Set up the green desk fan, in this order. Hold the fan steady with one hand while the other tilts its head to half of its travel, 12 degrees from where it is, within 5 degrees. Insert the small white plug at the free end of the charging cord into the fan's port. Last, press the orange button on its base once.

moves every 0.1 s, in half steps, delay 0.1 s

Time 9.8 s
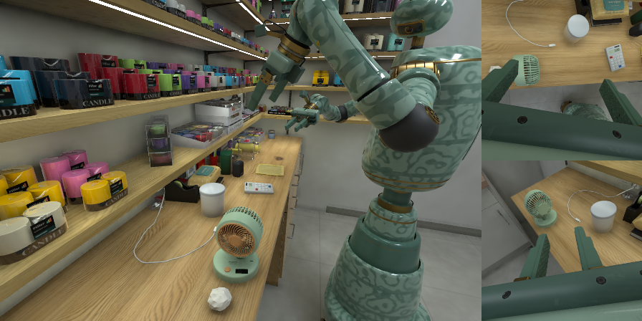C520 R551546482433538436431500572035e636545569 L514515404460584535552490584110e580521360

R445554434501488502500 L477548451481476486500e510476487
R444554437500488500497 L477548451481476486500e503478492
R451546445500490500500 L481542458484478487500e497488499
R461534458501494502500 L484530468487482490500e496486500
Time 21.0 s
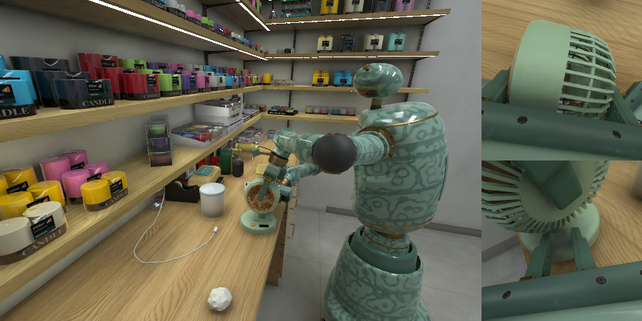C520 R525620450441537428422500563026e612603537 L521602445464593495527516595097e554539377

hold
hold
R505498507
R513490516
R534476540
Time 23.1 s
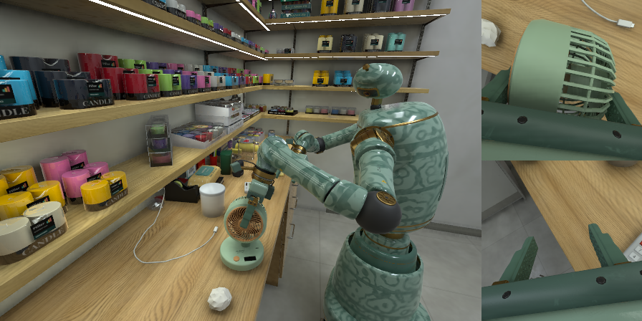C520 R548601479452564440422500563070e612590570 L504599400466593488512517598097e577569362

L490508472e509502496
L495508487e507502497
L500506496
hold
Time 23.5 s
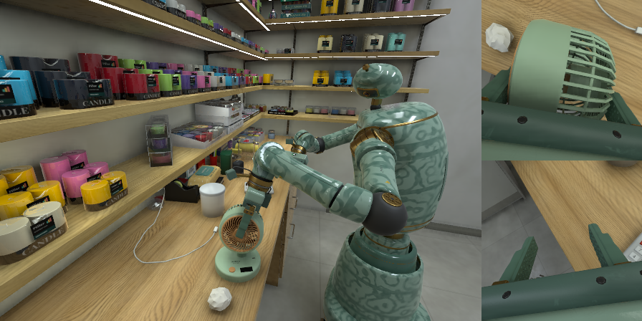C520 R548601479452564440422500563070e612590570 L501602393466593487511518598097e578569362

L503502501500500500513
hold
hold
hold
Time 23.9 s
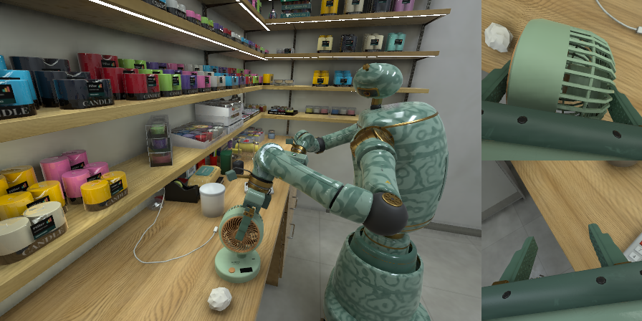C520 R548601479452564440422500563070e612589570 L501602393466593487511518598110e579569362

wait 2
L510476502
L516450506
L515422511
L510410513500498500500
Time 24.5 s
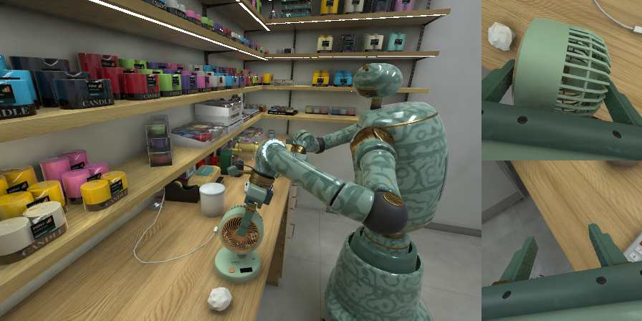C520 R548601479452564440422500563070e612589570 L503597394465593487511518598110e579568361

L494418511501492497500
L478440505505484496497
L465468495508474492500
L462490487510468492500
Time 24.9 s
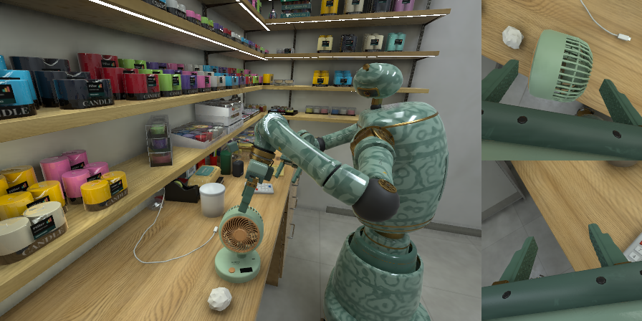C520 R548601479452564440422500563070e612589570 L502581396468594487506516599110e572560363

L461500484511466491497
L461500484511464491495
L463500483510464492500
L463500483510464494500
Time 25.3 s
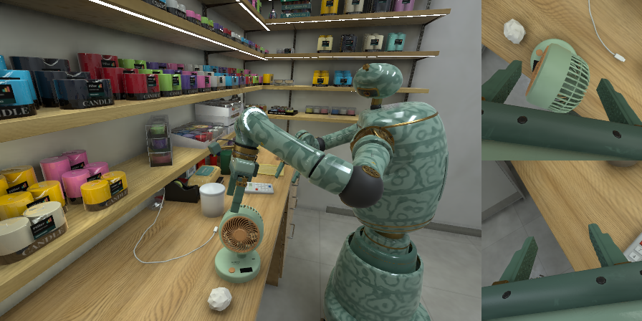C520 R548601479452564440422500563070e612589570 L494581393478597488482508598102e565554367

L461500484512466493500
L462498486511466491496
L462498487511464491500
L463502489510464492497
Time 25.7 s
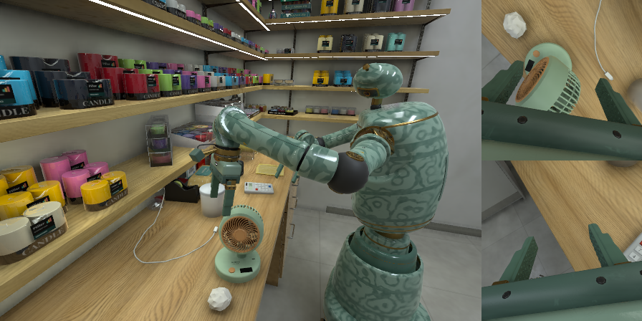C520 R548601479452564440422500563070e612589570 L487581390486599492461502592098e558548372

L467508499510464492500
L472514511512466493485
L481522532512466493500
L490532550512466493484
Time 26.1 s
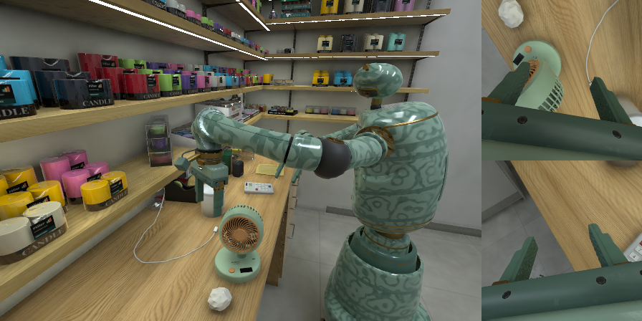C520 R548601479452564440422500563070e612589570 L479583390495600499436498577080e551542379

L497542571512464493500
L503548585512464493484
L506552593514466492500
L507552595515466494484e488502514
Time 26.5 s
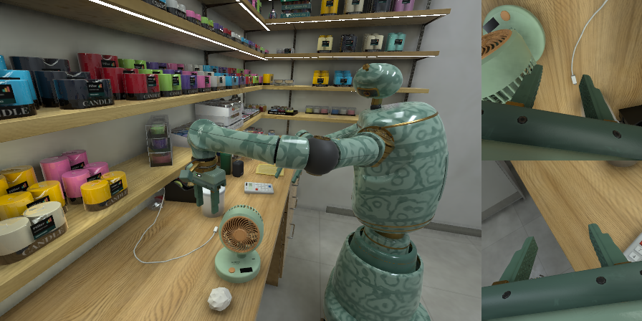C520 R548601479452564440422500563070e612589570 L477591404501600507419497558048e547543384

L507554595515464494500e488496518
L506554588514464492494e484494524
L507566569514464492500e483498522
L504578546512466493500e490504517
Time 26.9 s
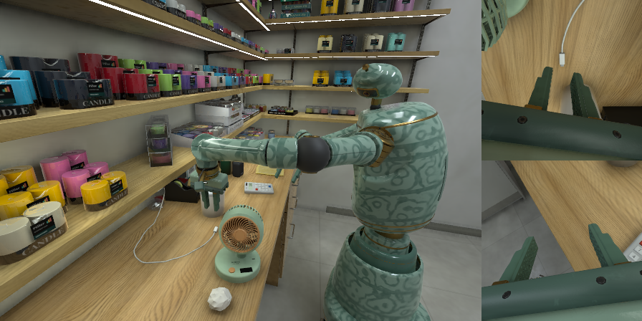C520 R548601479452564440422500563070e612589570 L478603423504599517406497535026e543543388

L503574523511472495500e491510510
L503556507509478496500e497510503
L502530499
L502510499
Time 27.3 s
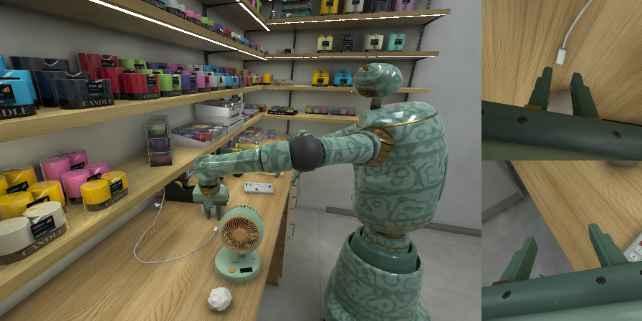C520 R548601479452564440422500563070e612589570 L478617430504597525401500515026e541544391

hold
L502498499
L502500499
L503512501
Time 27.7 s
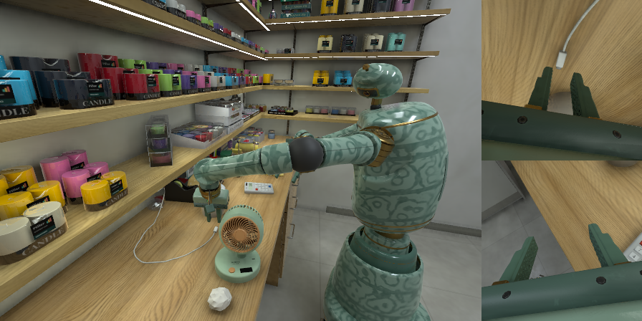C520 R548601479452564440422500563070e612589570 L478619430504597526401500513026e541545391

L503524503500500500496e497498508
L504536505500502500500e493500514
L505542507e490502517
L505536502e492506512
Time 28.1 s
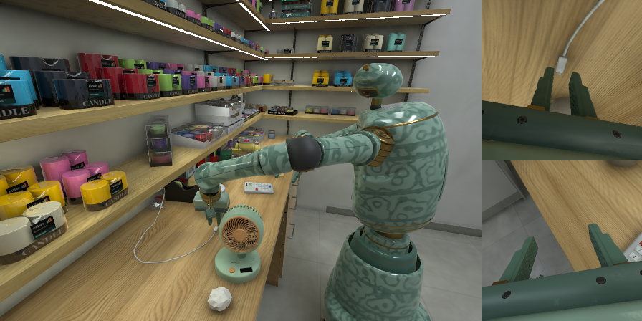C520 R548601479452564440422500563070e612589570 L479623431504597526401500514022e540545393

L503522501e495502509
L502512499e497496508
L502508499
hold
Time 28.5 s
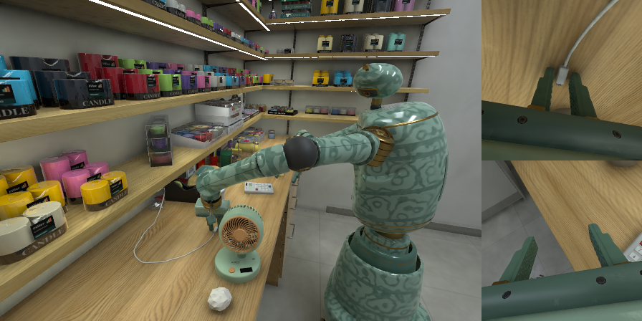C520 R548601479452564440422500563070e612589570 L479629431504597526401500514022e539545395

hold
hold
hold
L502504499500500500478
L502502499
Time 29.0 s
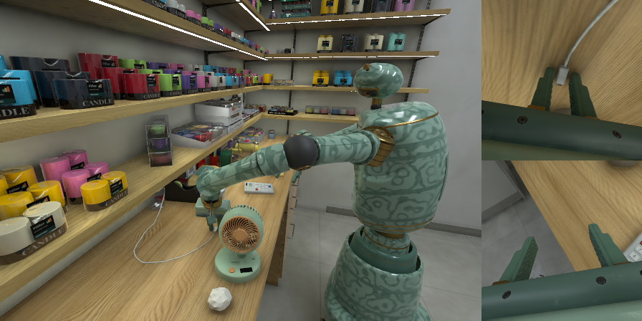C520 R548601479452564440422500563070e612589570 L479629431503597526401500514022e539545395

hold
hold
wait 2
L501488502
L501472502
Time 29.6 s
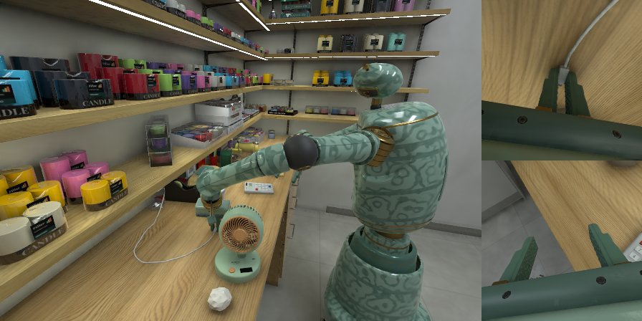C520 R548601479452564440422500563070e612589570 L479629431503597526401499514011e539545395

L500462500
L502464499
L502478499
hold
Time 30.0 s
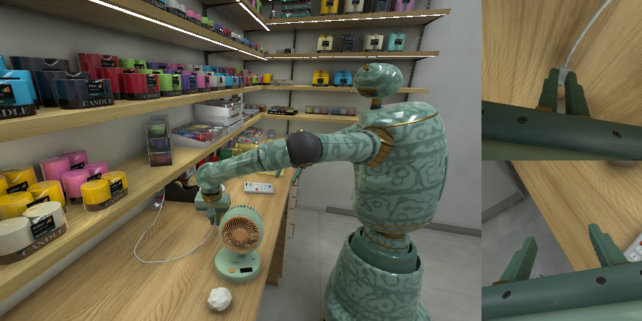C520 R548601479452564440422500563070e612589570 L479622431503597526401499514011e540542394

hold
hold
L500484500
L499470498500502500500
L494462485500510504500
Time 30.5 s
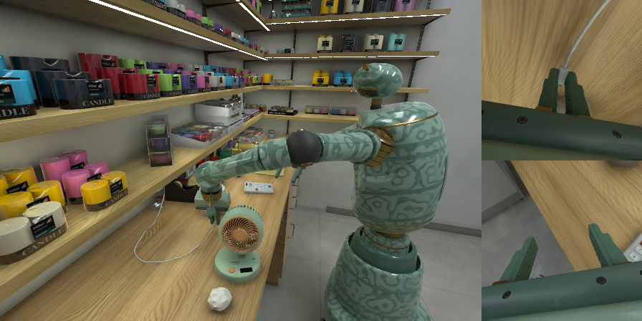C520 R548601479452564440422500563070e612589570 L479621431503597526401500514011e540541393

L486462471498518510500
L478464457497526514500
L473468451499532518500
L472470447499534518500
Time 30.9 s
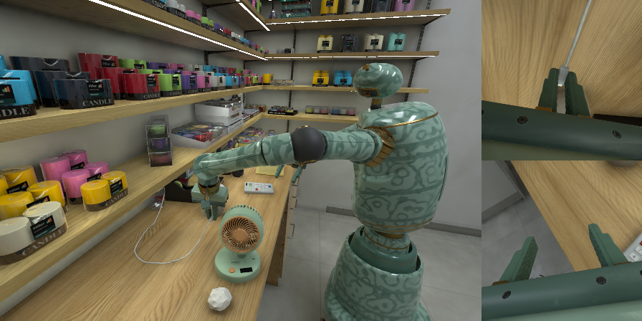C520 R548601479452564440422500563070e612589570 L476613426500597525404494526011e542539391

L472470447497532519500
L474470448497532519500
L476472447498534520500
L479474448498534520500
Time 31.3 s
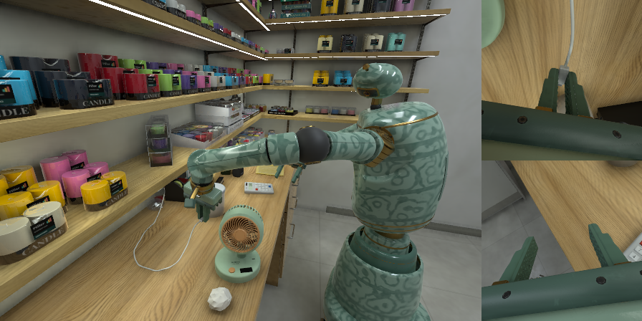C520 R548601479452564440422500563070e612589570 L471608416494597524413483546011e544538389

L484478450498532520500
L490482454499532520500
L495488457502532521500
L499492457504530524500
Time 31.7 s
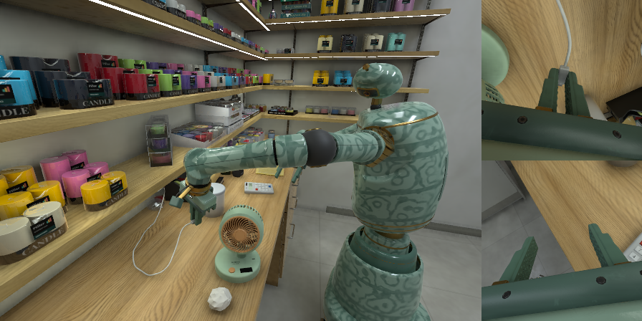C520 R548601479452564440422500563070e612589570 L467603404485595526432471567011e547539385

L507496458504528526500
L513500462506528526500
L517502463508528525500
L520504464506528526500
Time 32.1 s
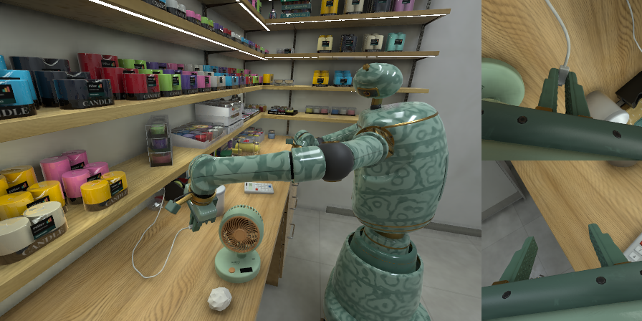C520 R548601479452564440422500563070e612589570 L468602395474591533454459578011e554545376

L522506465506528526500
L522506465505528524500
L522506465505528524500e533546480
L521506463506528526500e532540484
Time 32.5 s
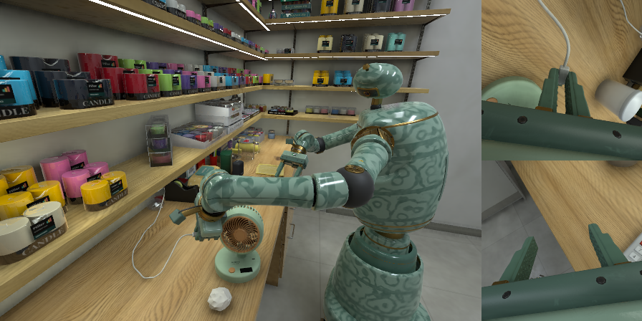C520 R548601479452564440422500563070e612589570 L472603387466584543479449583011e563557368

L523506462508528525500e528534489
L523504467508528525500e525526492
L526504470506528526500
L527506471506528526500
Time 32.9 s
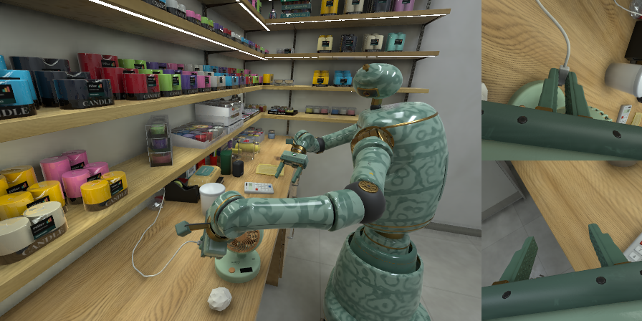C520 R548601479452564440422500563070e612590570 L476604381461576553503444582011e569565365

L528508473506528526500
L530508479506528526500
L534506482506528526500
L534508484507528527500
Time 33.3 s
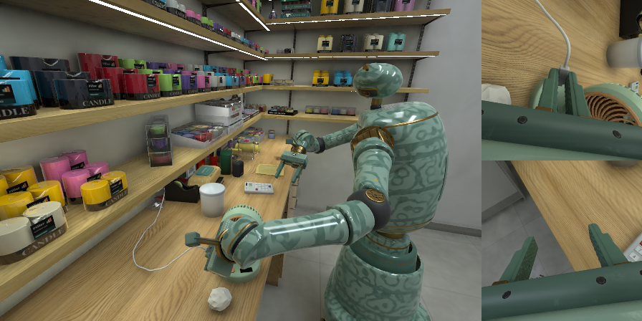C520 R548601479452564440422500563070e612589570 L482606374460564565533443576011e572569365

L536508487505526528500
L537510491505526528500
L541510494505526528500
L540510498507526527500
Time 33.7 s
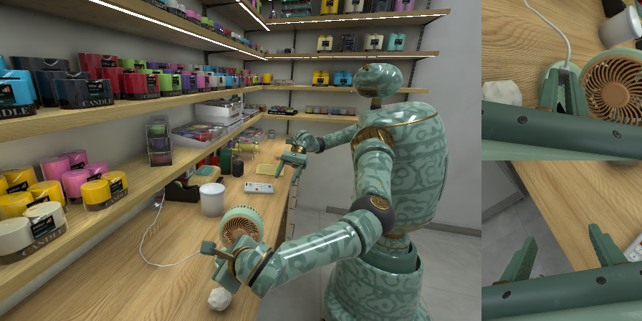C520 R548601479452564440422500563070e612589570 L490608371461553575557450565011e575572364

L544510501507526527500
L544510501507526527500
L545512503505526528500
L545510503505526528500
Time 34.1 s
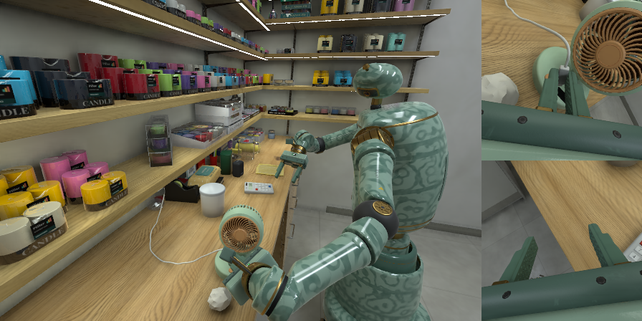C520 R548601479452564440422500563070e612589570 L499611371466542584577461551011e577575364

L547510504507526527500
L545512505507526527500
L545514514506528530500
L546516537503526529500
